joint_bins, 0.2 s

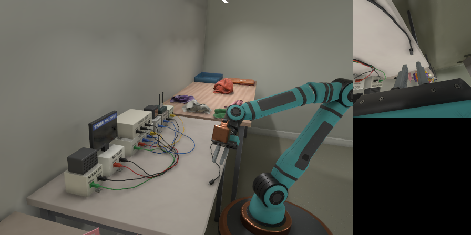R joints -45 -35 141 44 50 -72, 214 323 84, -6 70 -71, -100 -8 0, 22. Camera -219 1263 602, 54 -78 -31, -81 -58 4

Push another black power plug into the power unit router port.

120 132 131 129 117 131 51
